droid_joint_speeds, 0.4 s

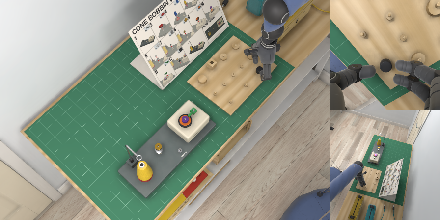R joints 112 64 -129 124 -69 -3 -148, 578 -419 886, 1 0 -100, 41 -91 0, 35, tips 0 -29 159, 15 28 160, -15 28 161. Torso joints 716. Base. Camera 603 506 2366, 18 -39 -90, -95 -30 -6

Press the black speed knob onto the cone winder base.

[-0.16, 0.02, 0.11, -0.03, -0.01, -0.07, -0.02, 0.87, 0.000, 0.019, 0.000, 0.000, -0.017, 0.000, 0.000, -0.020, 0.000, -0.001, 0.000, 0.000, 0.000]
